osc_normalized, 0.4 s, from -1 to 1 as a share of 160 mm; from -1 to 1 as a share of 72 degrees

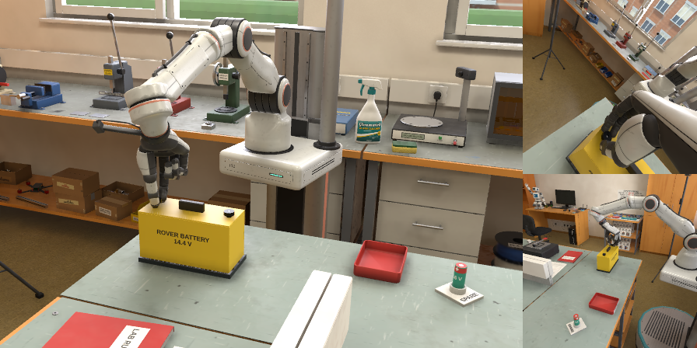R 645 33 156, 1 2 -100, -86 -50 -1, 15, tips 21 49 176, 34 85 178, 9 85 177, -14 57 84, -30 57 75. Base. Camera 1650 928 686, -81 -48 -33, -52 85 2

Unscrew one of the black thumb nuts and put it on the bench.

[-0.012, 0.005, 0.000, 0.001, 0.000, 0.644, 0.99, -0.005, -0.040, 0.012, 0.004, 0.019, 0.004, 0.001, 0.022, 0.010, -0.006, 0.009, -0.014, -0.003, 0.003, -0.009, 0.000, 0.000, 0.000]
